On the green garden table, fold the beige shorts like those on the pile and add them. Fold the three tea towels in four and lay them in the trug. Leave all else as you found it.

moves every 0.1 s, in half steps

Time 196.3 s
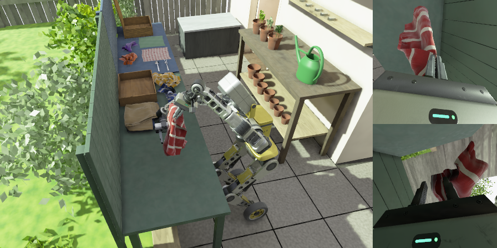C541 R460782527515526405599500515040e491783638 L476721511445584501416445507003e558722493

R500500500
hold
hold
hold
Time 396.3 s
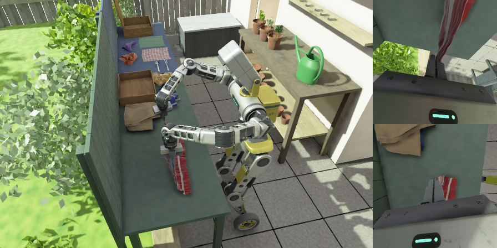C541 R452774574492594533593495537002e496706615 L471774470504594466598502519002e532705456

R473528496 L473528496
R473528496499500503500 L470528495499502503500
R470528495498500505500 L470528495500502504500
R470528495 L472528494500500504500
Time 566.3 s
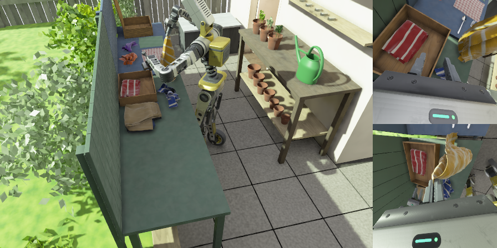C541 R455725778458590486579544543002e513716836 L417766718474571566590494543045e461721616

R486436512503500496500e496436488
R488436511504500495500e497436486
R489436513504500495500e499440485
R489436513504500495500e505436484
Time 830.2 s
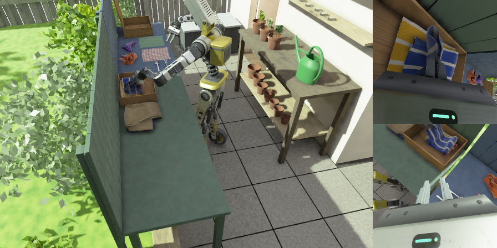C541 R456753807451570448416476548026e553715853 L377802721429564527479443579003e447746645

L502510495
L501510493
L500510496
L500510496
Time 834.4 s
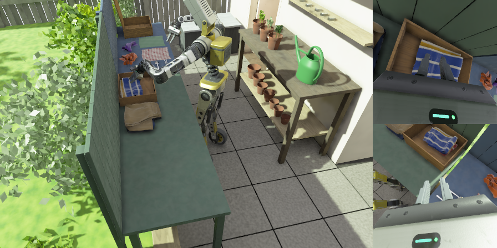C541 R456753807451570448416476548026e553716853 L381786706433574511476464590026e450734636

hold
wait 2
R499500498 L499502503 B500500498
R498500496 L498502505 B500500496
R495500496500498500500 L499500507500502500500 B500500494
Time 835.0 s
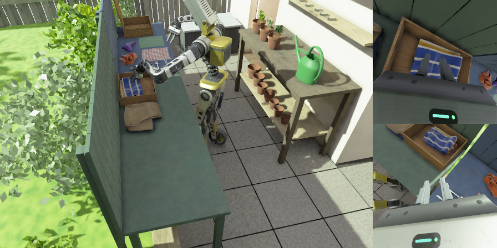C541 R456753808450570449416476548026e553716853 L380786708433574512477464590026e449735637

R495500496 L500498509 B500500492
R494500492500498500500 L499500512500502500500 B500500489
R491500491500496500500 L499500512500502500500 B500500487
R487500489500496500500 L498500510500502500500e495498507 B500500486
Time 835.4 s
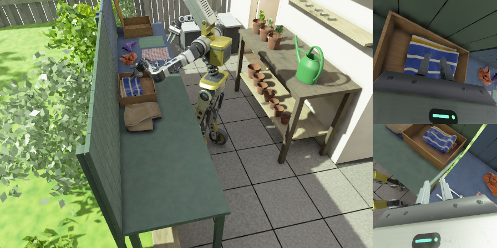C541 R457753809450570449416476549026e555716853 L380786715434574515481464591026e445735641

R486500485500496500500 L497500508e496496505 B500500485
R485500483500494500500 L499500507500502500500e497500504 B500500483
R484500481500494500500 L500500509e497500504 B500500481
R480500479500494500500 L500500509500502500500 B500500480
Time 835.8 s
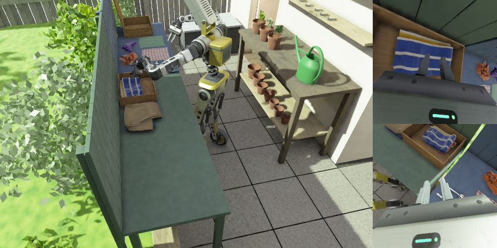C541 R458753810449570450417476550026e556715851 L379786726435574520487464592026e440735647

R477500478500492500500 L500500509 B500500479
R476500476500492500500 L501500506 B500500478
R476500474500492500500 L500500504 B500500477
R476500474500492500500 L500500504 B500500477
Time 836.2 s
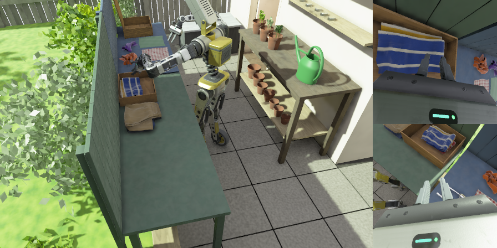C541 R458753810449570450417476551026e557716850 L380786738437574524494464593026e435735655

R475500473500490500500e465496493 L500500504500502500500 B500500477
R472500472500490500500e462494492 B500500476
R472498472500492500500e462498492 L501498502 B500500476
R474500471500492500500e462504492 L501500502 B500500476
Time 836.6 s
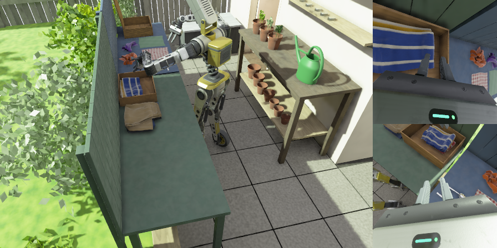C541 R459753810449570450417476551026e558715847 L381786751439574529501464593026e430735664

R474502471500490500500e467502492 B500500476
R472500472500490500500e461500491 B500500477
R472498472500490500500e461502491 L499500498 B500500478
R472498472498490501500e466498491 L498498496 B500500478
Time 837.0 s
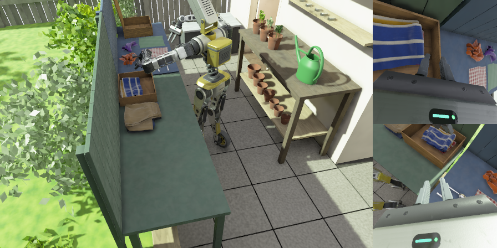C541 R458753810449570449417476550026e558716844 L383786762441573533508464593026e426735672

R475500473500492500500e466500491 L500500496 B500500479
R476500474500492500500e466504491 L500500496500498500500 B500500481
R476500474501492502500e469504491 L499498494 B500500483
R476500476501492502500e473502491 L498500492 B500500484
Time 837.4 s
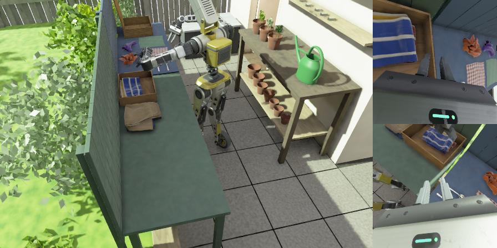C541 R458753809449570449417476550026e558716842 L386786770443573536512464592026e424735678

R478500480500494500500e473502491 L498502492 B500500485
R481500481500494500500e476502492 L497500495500498500500 B500500487
R484500481500494500500e476498492 L496500493 B500500489
R485502483500494500500 L497502490 B500500491
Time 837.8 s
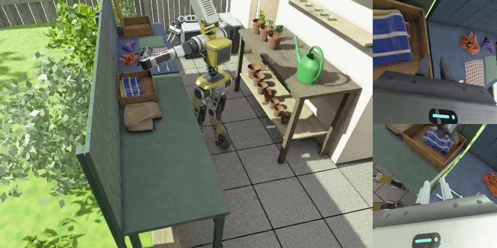C541 R457753809450570449416476549026e557716839 L387786774444573538515464592026e422735682

R486500487500496500500 L497500490500498500500 B500500492
R490498489500496500500 L497498490 B500500494
R492500493 L497500490500498500500
R492500493500498500500 L496500488500498500500
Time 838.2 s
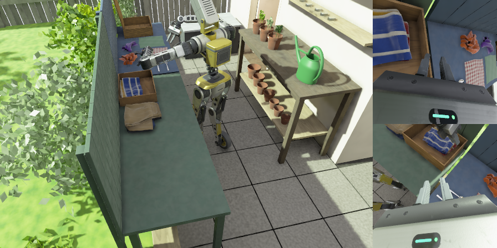C541 R456753808451570448416476548026e555716838 L387786774444573538515464592026e421734682

R494500492500498500500 L496500488500498500500
L498500492
R499500498 L500500496
hold
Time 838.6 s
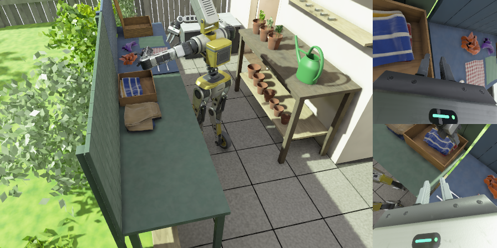C541 R455753807451570448415476547026e554717838 L386786772443573537514464592026e422734681

hold
L494502492496496497530
L486502485493492495500
L477506478489486492500
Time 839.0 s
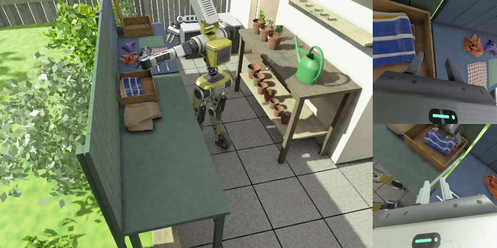C541 R455753807451570448415476547026e554717838 L384786770444576533509467594056e422733681

L474512471488482490500
L473516469486480489500
L474518471486480489500
L476522474486480489500
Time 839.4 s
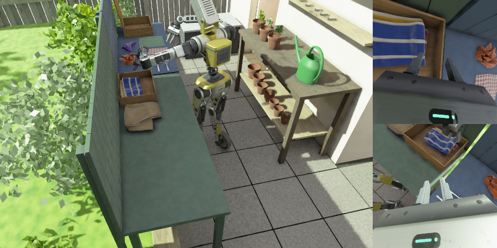C541 R455753807451570448415476547026e554717838 L379790764447583516493477597056e421734684

L476524476485482488500
L480526479485482488500
L481528481486480489500
L483530484486480489500
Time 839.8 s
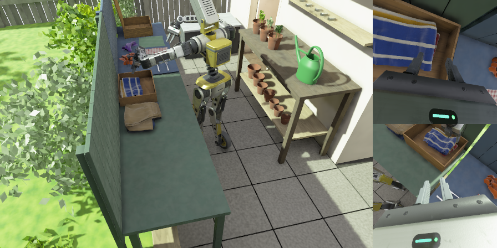C541 R455753807451570448415476547026e554717838 L374796759453588499477489597056e420736690

L484532486486482489500
L486538489487490493500
L486544491489496497500
L490548494493500499500
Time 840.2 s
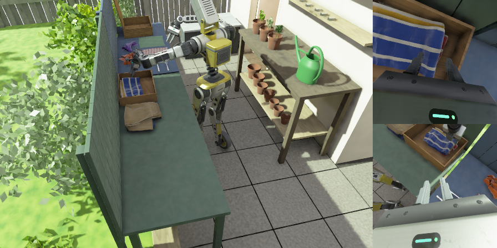C541 R455753807451570448415476547026e554717838 L371804757458590488470499596056e420740697

L495546498496500500500
L500538500
L500526500
L500514500e498498505
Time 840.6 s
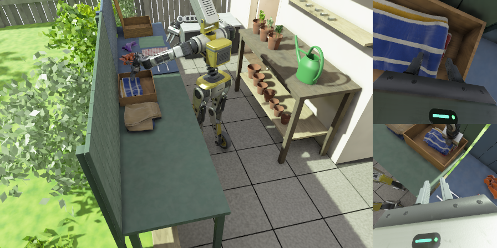C541 R455753807451570448415476547026e554717838 L371812757458590487470500596056e421743700

hold
hold
hold
L500502500502500499492
L500504500502500499483
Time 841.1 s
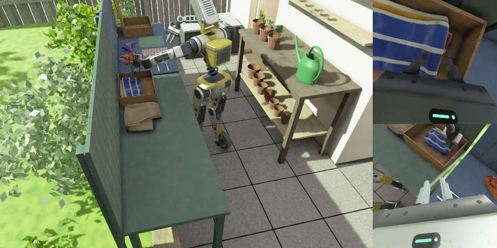C541 R455753807451570448415476547026e554717838 L371812757458590487470500596051e421742700

L502504499
L500502500500500500491
hold
L499500503500502500492
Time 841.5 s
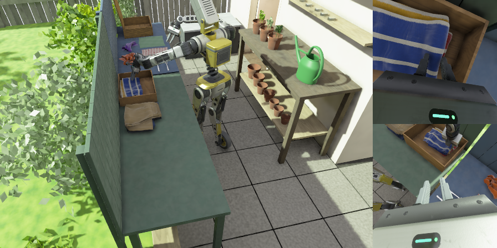C541 R455753807451570448415476547026e554717838 L371813757458590488470499596030e421743700

hold
L499500503500500500492
L500500504
L500500504500500500493
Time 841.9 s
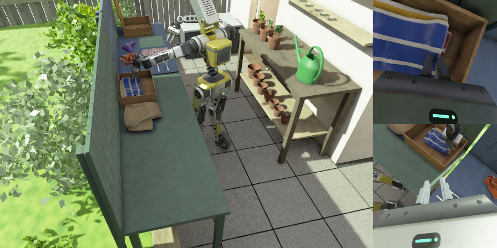C541 R455753807451570448415476547026e554717838 L371813757458590488471499596014e421743701

L500498504500500500493
L499498503500500500495
L499500503
hold
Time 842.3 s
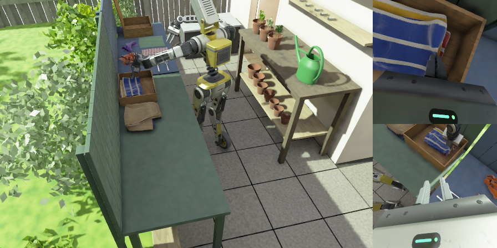C541 R455753807451570448415476547026e554717838 L371813758458590488471500596003e421743701

hold
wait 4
L500500500497500499500
L499500503495500498500
L498500505495500498500
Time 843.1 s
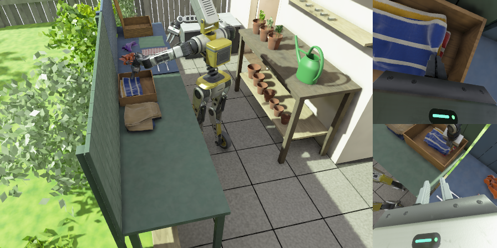C541 R455753807451570448415476547026e554717838 L371813758459590486471501596003e421743703

L497500508492500497500
L497500508489500497500
L498500510489500497500
L498500510490498498500
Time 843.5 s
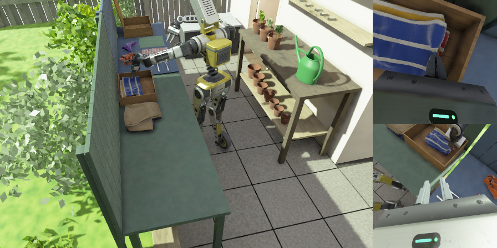C541 R455753807451570448415476547026e554717838 L370813760461590480471508595003e422744709

L498500510488500499500
L498500510487500497500
L498500510489500497500
L499500507489500497500
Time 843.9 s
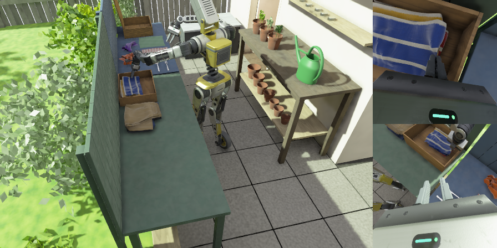C541 R455753807451570448415476547026e554717838 L370813762463589473471517594003e423744716

L499500507489500497500
L497498508492500497500
L499498507493500499500
hold
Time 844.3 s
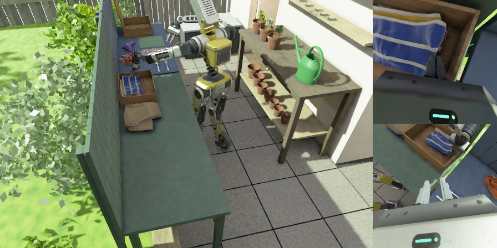C541 R455753807451570448415476547026e554717838 L370812764464587467471524593003e425744723

hold
hold
hold
L500502500499500498510
L500502500501500497515
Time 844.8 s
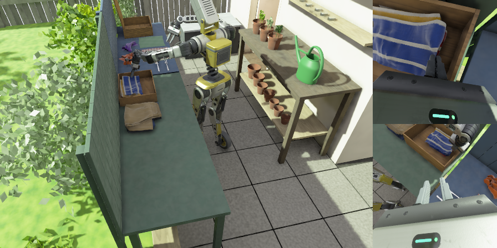C541 R455753807451570448415476547026e554717838 L370812764465587466471525593006e425744724

L500500500
L499496498500500500500
L500492500
L499486503
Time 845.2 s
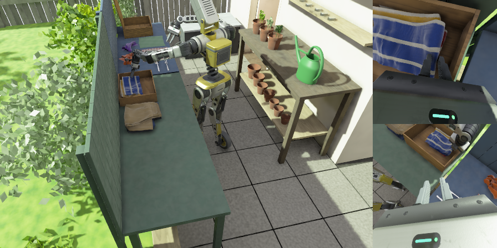C541 R455753807451570448415476547026e554717838 L370812764465587466471524593018e425744723

L499478503503500501500
L498472505
L498464505505500502500
L501456506508500503506
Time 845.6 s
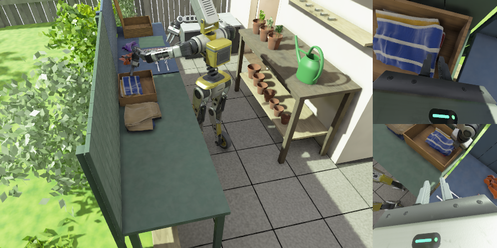C541 R455753807451570448415476547026e554717838 L369806765464588469472522593018e424742721

L504448500511500503500
L511448499513500503526
L511460495512500501500
L508474489510502497500
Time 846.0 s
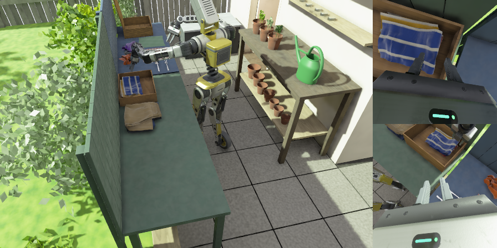C541 R455753807451570448415476547026e554717838 L371795765462590476471513595050e421738712

L511476481512504496500
L513470477513506495500e490478442
L515466477515506494500
L515466477515506494500
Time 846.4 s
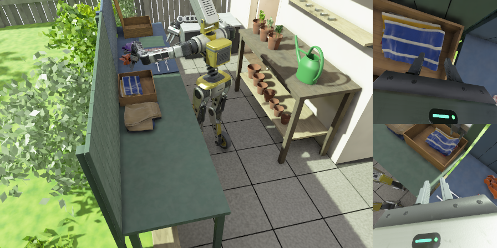C541 R455753807451570448415476547026e554717838 L374789760464593487475504597050e419734701

L517468476514506493500
L515468477514506493500
L511472481513506495500
L509480486510504497500
